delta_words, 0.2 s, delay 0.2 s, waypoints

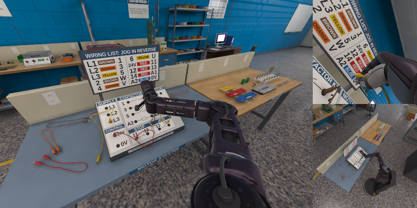R -63 312 601, -2 55 84, -32 -80 51, 2, tips 16 28 105, 13 48 107, 5 37 53, -9 36 47, -18 35 43. Base. Head -43 35. Camera 608, 0 58 82, 100 0 0

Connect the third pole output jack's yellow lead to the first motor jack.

R right 34 up 22 away 31 tipnear 4 cw 8 tipright 5 close 2t499512497i502488496m500500500r500500500l501499501 B500500500 E501500
